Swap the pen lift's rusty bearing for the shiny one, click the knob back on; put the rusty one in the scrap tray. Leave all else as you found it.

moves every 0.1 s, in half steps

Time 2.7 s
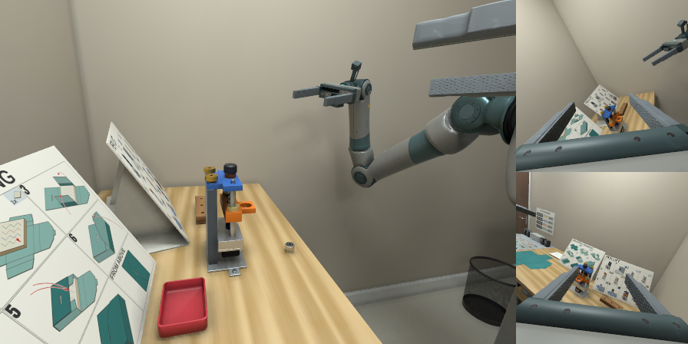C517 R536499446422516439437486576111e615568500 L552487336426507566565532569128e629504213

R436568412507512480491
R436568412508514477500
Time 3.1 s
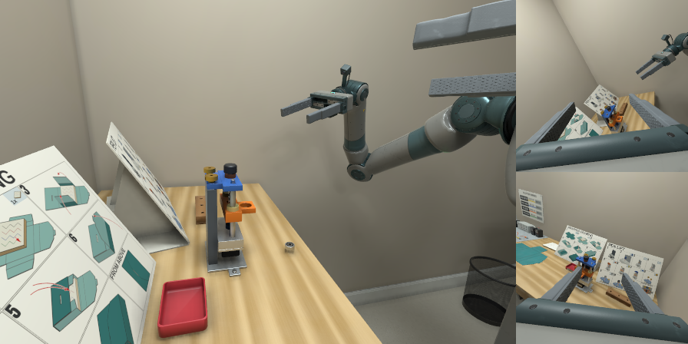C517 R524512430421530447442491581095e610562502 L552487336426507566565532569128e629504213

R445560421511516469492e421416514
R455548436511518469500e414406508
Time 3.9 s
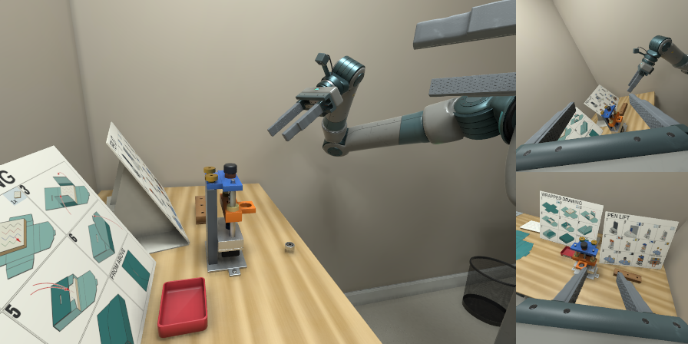C517 R512522413430564469459500591070e580536497 L552487336426507566565532569128e629504213

R465488428511516469492e366472364
R459484413511516469500e380440373
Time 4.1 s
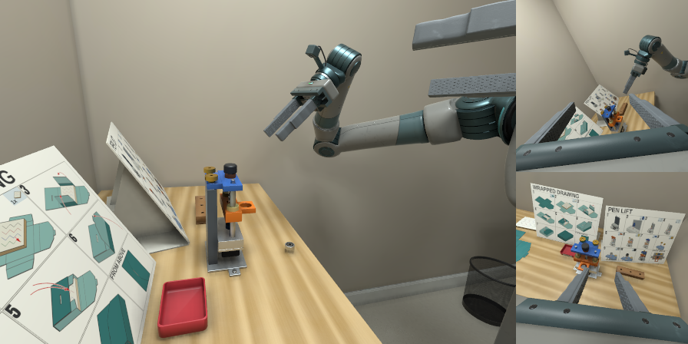C517 R510522409434570473463501593062e568535485 L552488336426507566565532569128e629504213

R454478402512516471492e397412387
R450476399511516474500e416394401
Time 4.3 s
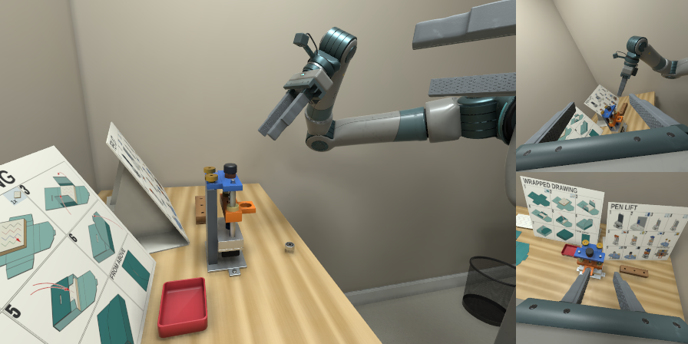C517 R505520400440577479467501595054e558527474 L552487335426507566565532569128e629504213

R450480404509514476496e435396408
R452492418507512480500e454408428
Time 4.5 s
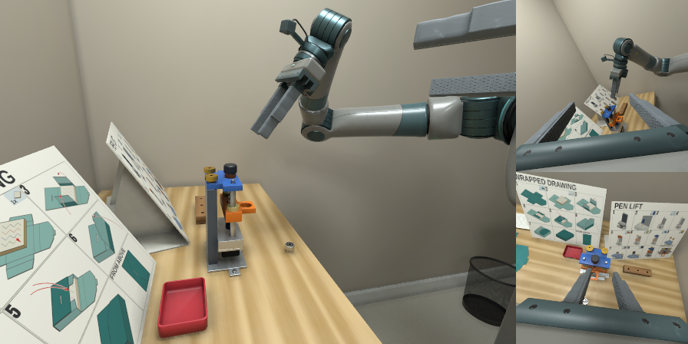C517 R500518389446583485473499596050e552517465 L552487335426507566565532569128e629504213

R458508437503510486500e473432453
R464526461e490462481
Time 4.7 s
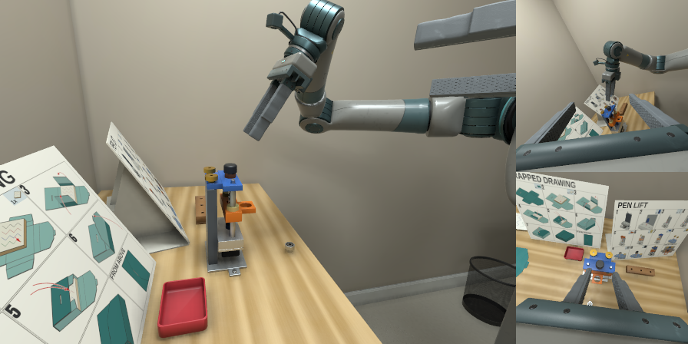C517 R497519385449585488475499597050e549510460 L552488335426507566565532569128e629504213

R472530479499502498500e498480501
R484522494
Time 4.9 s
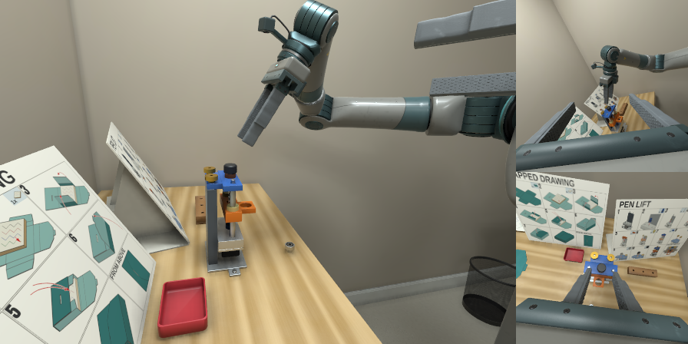C517 R493522382450586489477499597050e548507459 L552488335426507567565532569128e629503213

hold
R500498500
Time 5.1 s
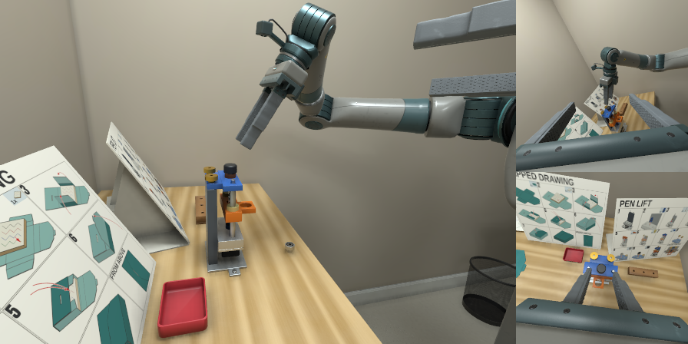C517 R493523382450586489476499597050e548507460 L552487335426507566565532569128e629504213

hold
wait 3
R504498500
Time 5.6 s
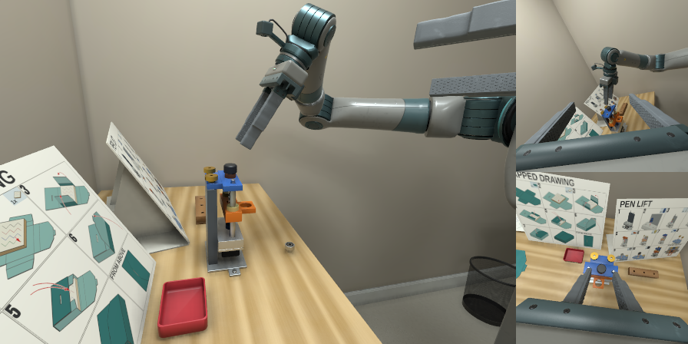C517 R492523382450586488476500597050e548507460 L552487335426507567565532569128e629504213

hold
hold
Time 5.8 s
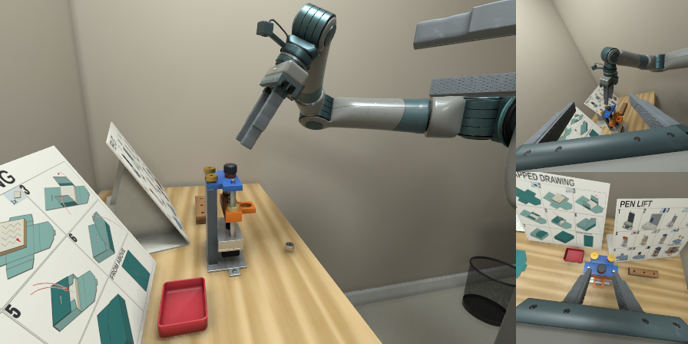C517 R493523382450586488476500597050e548507460 L552487335426507567565532569128e629504213

hold
R490514498500500500497e501500502
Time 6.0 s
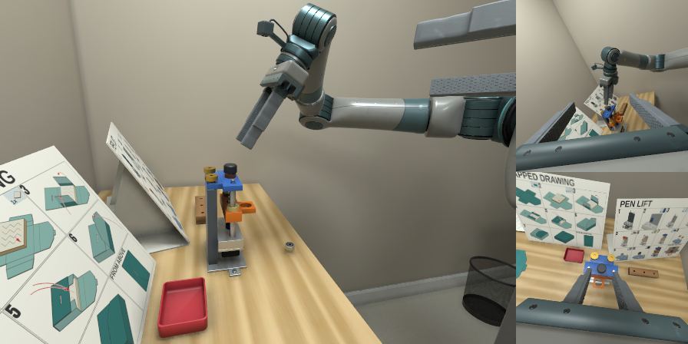C517 R493523382450586488476500597050e548507460 L552487335426507567565532569128e629504213

R481530495500500500496e502496506 Le498502501
R475540493e502504504
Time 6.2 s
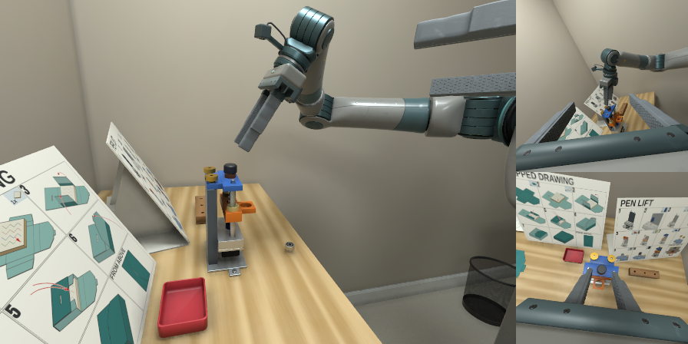C517 R491525382450586488476500597046e549507461 L552487335426507567565532569128e629504213

R478538494e500508500
R480534493e498516494
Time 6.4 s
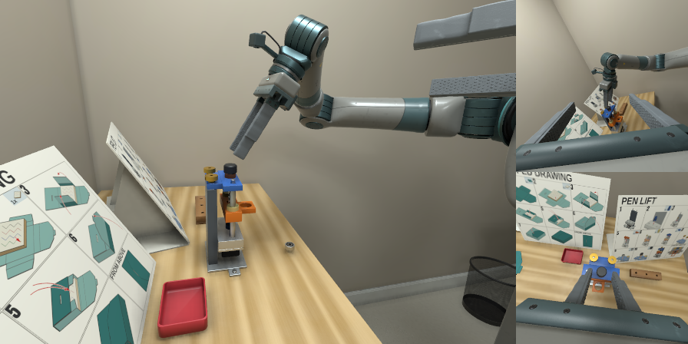C517 R489529381450586488476499597046e549507461 L552488335426507566565532569128e629504213

R482530494
R485528496
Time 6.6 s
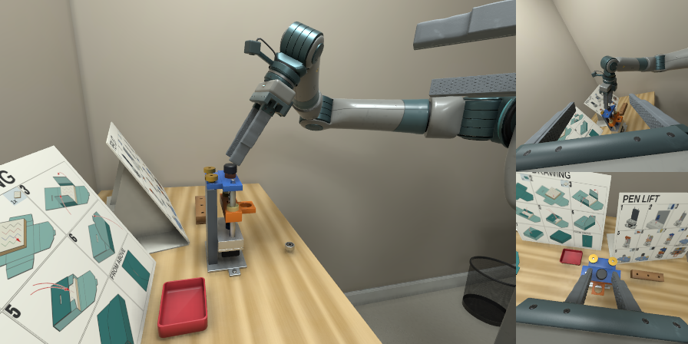C517 R487532381450586488476499597046e549509461 L552488335426507567565532569128e629504213

R486526497
R490516498
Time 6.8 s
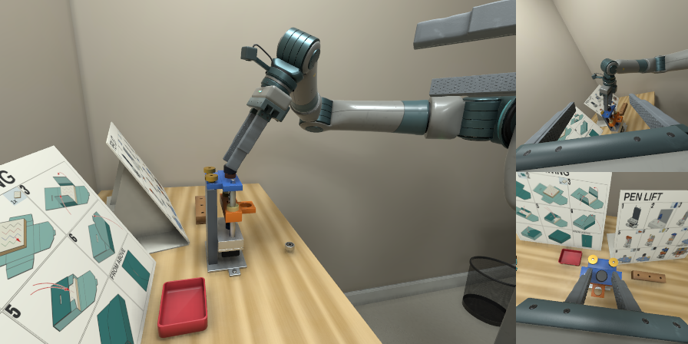C517 R485534380450586488476500597046e549510461 L552487335426507566565532569128e629504213

hold
hold
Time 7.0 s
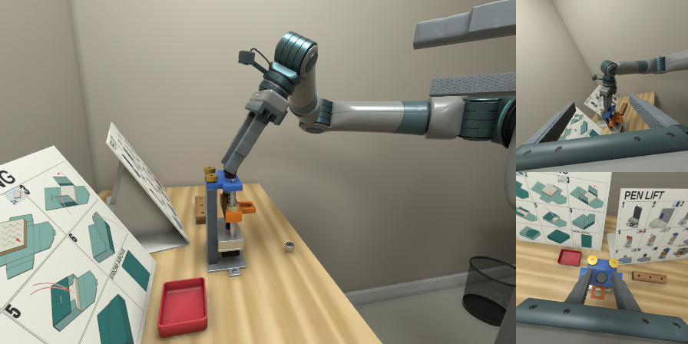C517 R485536380450586488476500597046e549511460 L552487335426507566565532569128e629504213

R503498501498500501460
R503498501498500501460
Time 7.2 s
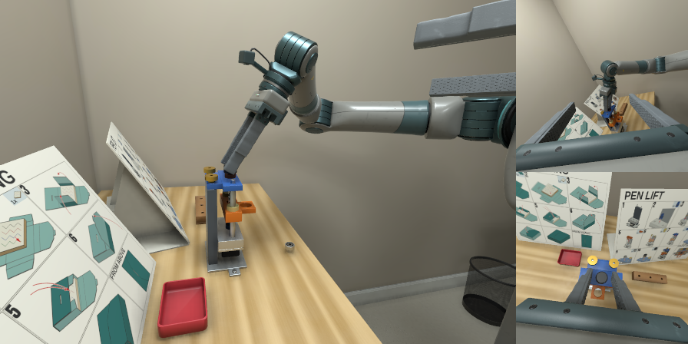C517 R485536380450586488476500597031e549511461 L552487335426507567565532569128e629504213

R503498501500500500469
hold
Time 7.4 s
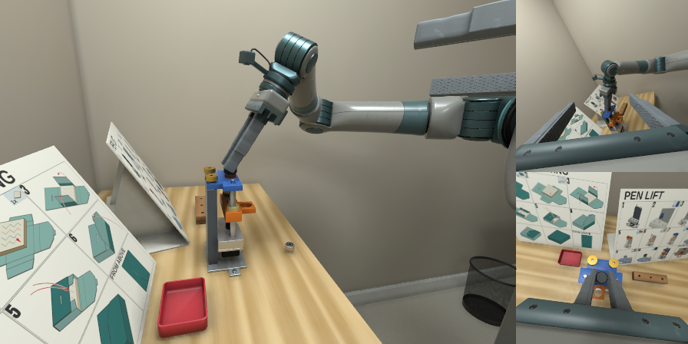C517 R485536380450586488476500597027e549511461 L552487335426507567565532569128e629504213

hold
hold
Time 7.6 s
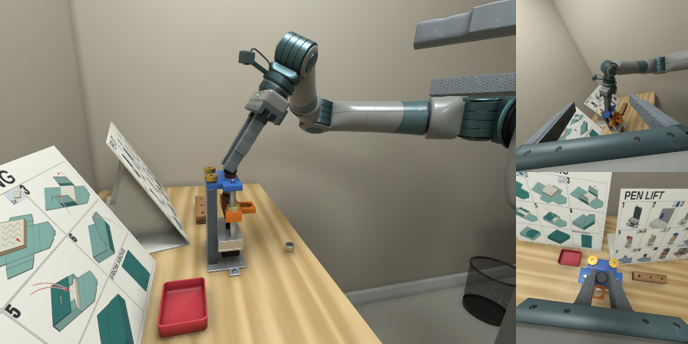C517 R485536380450586488476500597027e549511461 L552487335426507567565532569128e629504213

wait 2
R502492499
R502486499
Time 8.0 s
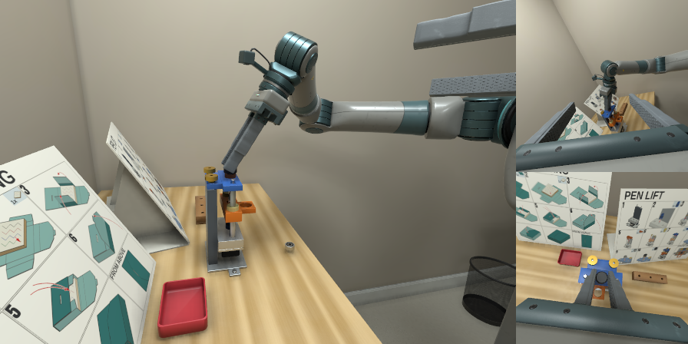C517 R485536380450586488476500597027e549511461 L552487335426507567565532569128e629504213

R502476499
R504470500
